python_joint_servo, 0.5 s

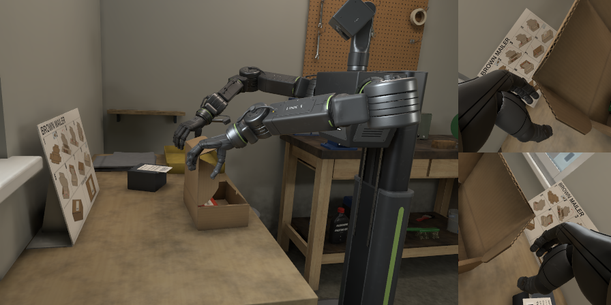R joints 103 46 -118 104 52 -26 44, 594 -123 981, 27 6 -96, 73 63 25, 42, tips 12 12 104, 18 67 105, 4 67 105, -10 67 102, -23 70 92. L joints 93 58 -106 112 41 -38 51, 577 185 984, 30 -2 -95, -84 46 -28, 44, tips 12 -11 104, 18 -68 106, 3 -68 105, -10 -68 102, -23 -70 92. Torso joints 731. Base. Camera 701 1028 1221, -21 -95 -21, -98 21 5
right.servo_j([1.790, 0.806, -2.058, 1.816, 0.908, -0.453, 0.765])
right.gripper.move(0.042)
right.move_thumb(0.012, 0.012, 0.104)
right.move_index(0.018, 0.067, 0.105)
right.move_middle(0.004, 0.067, 0.105)
right.move_ring(-0.010, 0.067, 0.102)
right.move_little(-0.023, 0.070, 0.092)
left.servo_j([1.626, 1.018, -1.844, 1.963, 0.713, -0.663, 0.890])
left.gripper.move(0.044)
left.move_thumb(0.012, -0.011, 0.104)
left.move_index(0.018, -0.068, 0.106)
left.move_middle(0.003, -0.068, 0.105)
left.move_ring(-0.010, -0.068, 0.102)
left.move_little(-0.023, -0.070, 0.092)
torso.move(0.731)
base.move(0.000, 0.000, 0.000)

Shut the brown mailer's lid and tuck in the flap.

right.servo_j([1.730, 0.750, -1.980, 1.780, 0.813, -0.513, 0.869])
right.gripper.move(0.044)
left.servo_j([1.624, 1.019, -1.843, 1.963, 0.710, -0.663, 0.892])
left.move_thumb(0.013, -0.011, 0.104)
